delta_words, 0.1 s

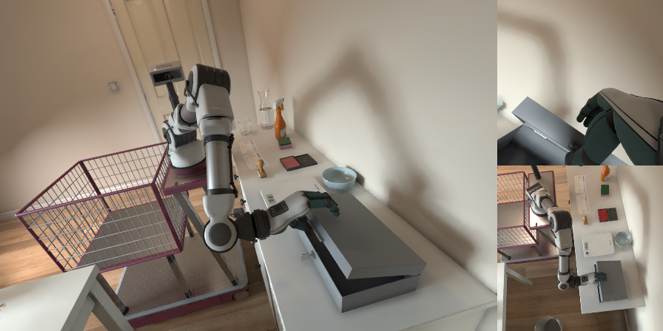R 111 376 411, 77 63 14, 62 -78 12, 52, tips 15 13 124, 21 80 125, 4 79 125, -12 80 122. Camera 1304, -8 46 89, 99 17 0

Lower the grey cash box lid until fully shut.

R left 6 down 13 near 1 tipaway 1 tipright 3 close 3t500503500i500500500m500500500r500500500
